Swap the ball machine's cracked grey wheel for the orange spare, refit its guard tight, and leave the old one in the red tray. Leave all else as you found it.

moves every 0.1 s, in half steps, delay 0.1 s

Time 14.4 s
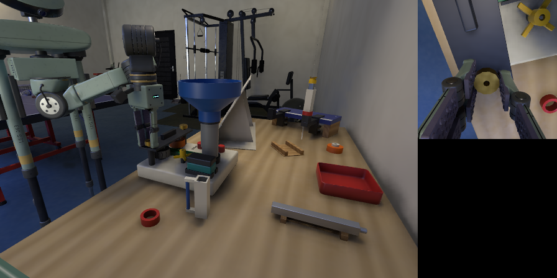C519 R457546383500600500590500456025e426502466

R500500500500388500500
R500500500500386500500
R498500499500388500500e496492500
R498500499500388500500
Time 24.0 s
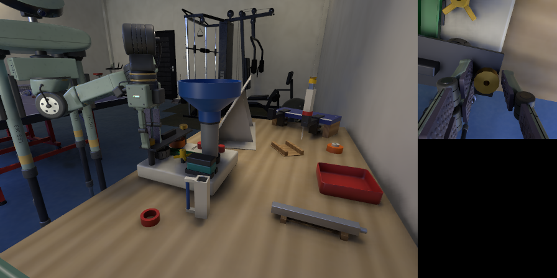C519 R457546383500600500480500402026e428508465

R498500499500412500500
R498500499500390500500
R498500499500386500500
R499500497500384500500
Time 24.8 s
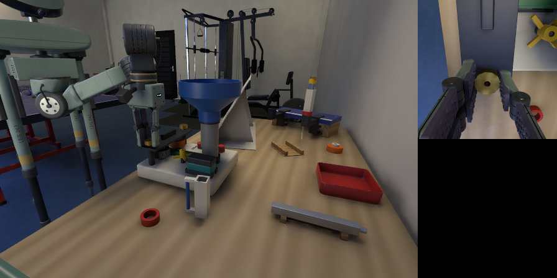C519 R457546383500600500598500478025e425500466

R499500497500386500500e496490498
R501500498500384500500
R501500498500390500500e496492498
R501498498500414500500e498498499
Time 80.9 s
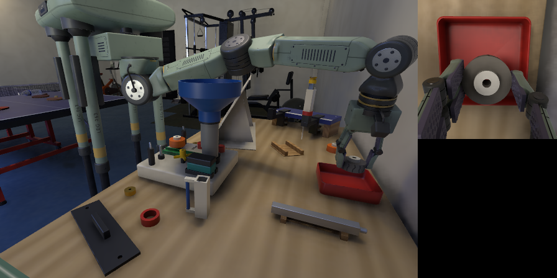C519 R589554367508597521593500463051e519490417

Re487478485
Re485480484
Re486480482
hold
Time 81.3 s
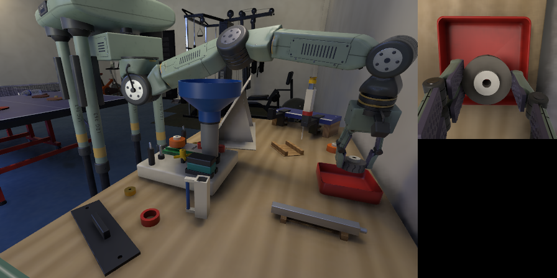C519 R589554367508597521593500463051e517485414

hold
hold
R497520505
R497542512e511510523
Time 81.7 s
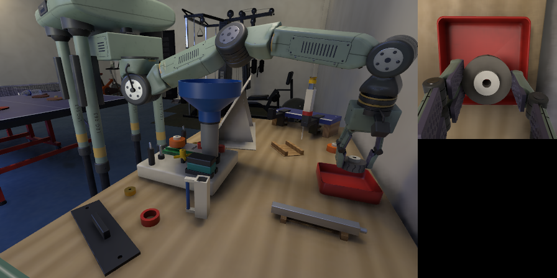C519 R589555367508597521593500463051e517485414

R497552510e517522524
R500550504e516528517
R500544500e514530513
R498534499e512526512
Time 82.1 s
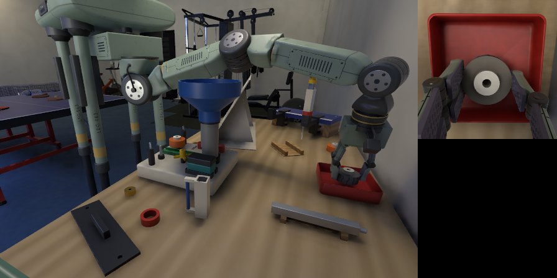C519 R589565369508597521593500463051e520490418

R500522500e511522510
R500514500e507516508
R500508500e505512504
R500504500500500500514e503508504
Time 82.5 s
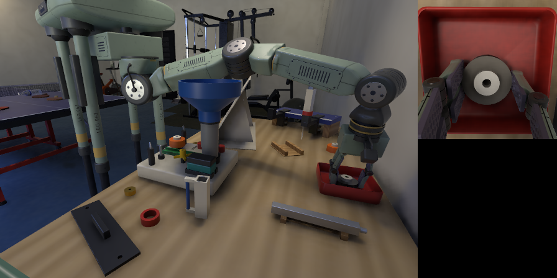C519 R588568369509597521593500463051e521494420

Re504510506
R500500500
hold
hold
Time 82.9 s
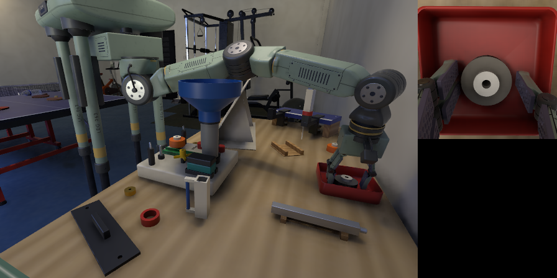C519 R589569369508597521593500463066e522495421

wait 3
R500488500
R500474500e502498505
R500462500e503500508
R503460504
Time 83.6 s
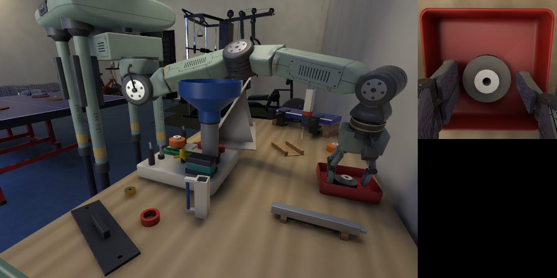C519 R588565369508597521593500463066e522494422

R507466517500504500500
R517474535500510500500
R528482558501518498500
R535488575503528499500
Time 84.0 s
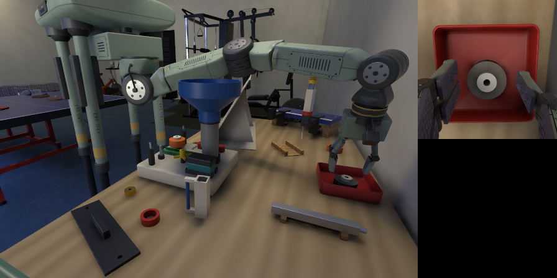C519 R591558374510597521591500458066e522491427

R539494585503534499500
R540496586503536499500
R540496588503534499500
R541498591501536498500
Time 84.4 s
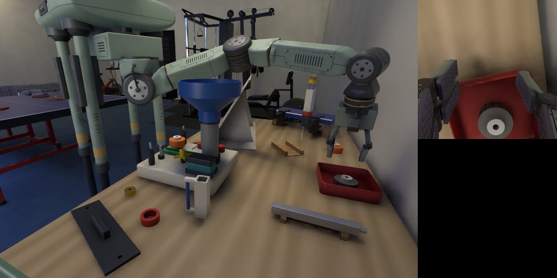C519 R599557391516597519578500437066e523489442

R541500589501536498500
R541502589501536498500
R540502586501534498500
R541502591503534499500
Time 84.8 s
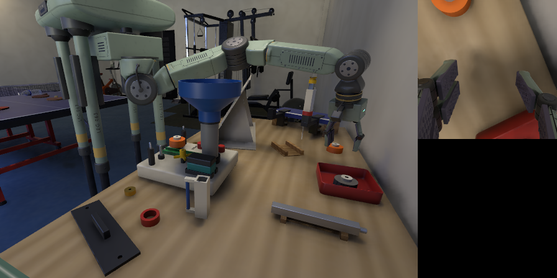C519 R608557410521596515559500419066e522489455

R540502588503536499500
R538502583501532498503
R532502571501522498500
R524502552500510500500
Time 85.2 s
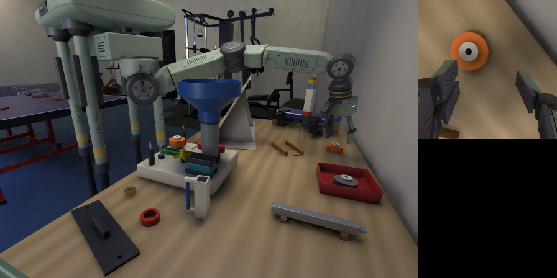C519 R616557428525596511539500408067e521492465

R515500529500504500500
hold
hold
hold
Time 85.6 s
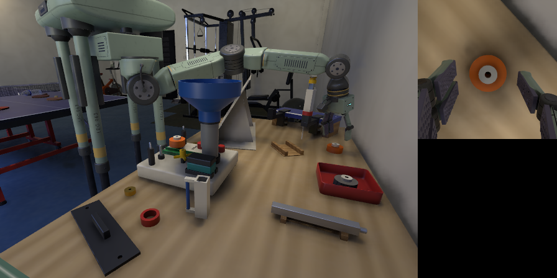C519 R618557434525596510536500407069e521493466

hold
hold
Re496486494
Re495476487
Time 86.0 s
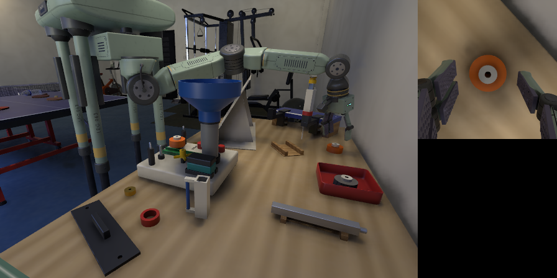C519 R618558433526596510536500407069e521492465

R500500500e494468480
Re493468477
Re494470475
Re494472475
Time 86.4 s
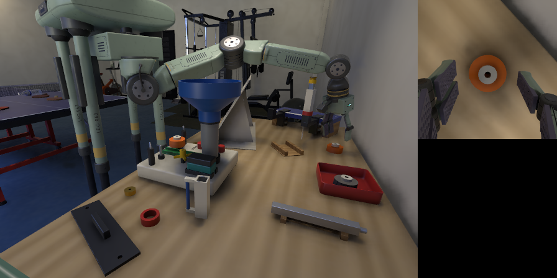C519 R618558433526596510536500407069e519486461

hold
hold
R500500500
hold
hold
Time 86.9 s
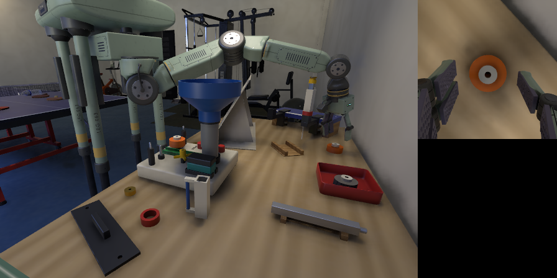C519 R618558433525596510536500407069e519483459

R500504500
R500520500
R501538498e505520507
R501546498e507530512
R499546497e507534517
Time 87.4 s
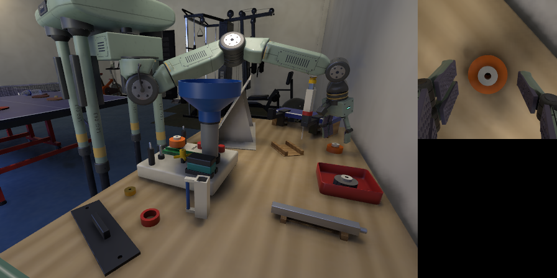C519 R618561433526596510536500407069e520485459

R500534500e505526513
R499522502e504518511
R500510500e501510507
hold
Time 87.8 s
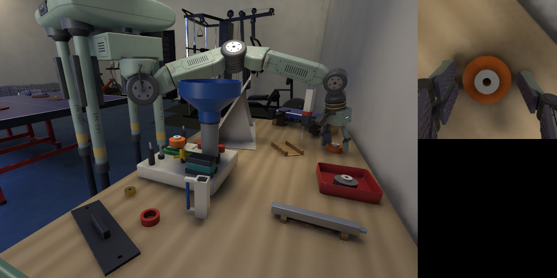C519 R618569433525596510536500407069e521491462

R500500500
R500502500500500500475
hold
R500502500e499506506
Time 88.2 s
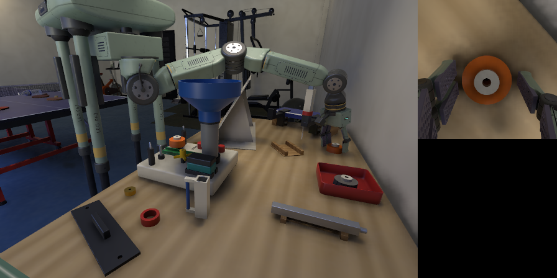C519 R618569433526596510536500407064e521492462

Re499506506
hold
hold
hold
